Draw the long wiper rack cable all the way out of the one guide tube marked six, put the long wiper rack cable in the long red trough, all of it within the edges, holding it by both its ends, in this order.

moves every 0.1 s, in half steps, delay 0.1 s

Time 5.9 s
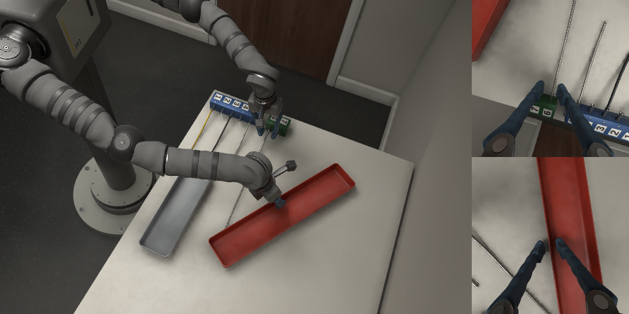C559 R543790386535593512555490417014e438721392 L537781442515599494408516536028e476709512

hold
hold
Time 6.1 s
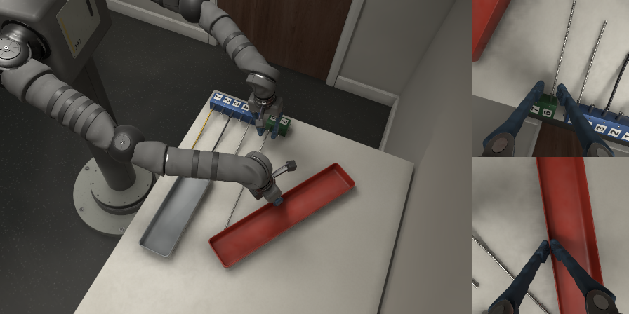C559 R543790386535593512555490417001e438721392 L537781442515599494408516536028e476709512

R499498503500498500500
R497498503500494500500
R494496506500488500500
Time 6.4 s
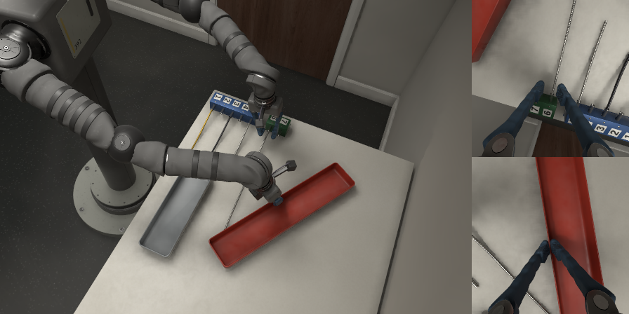C559 R543790386535593512556490418001e438721391 L537781442515599494408516536028e476709512

R492496507500484500500
R489496510500478500500
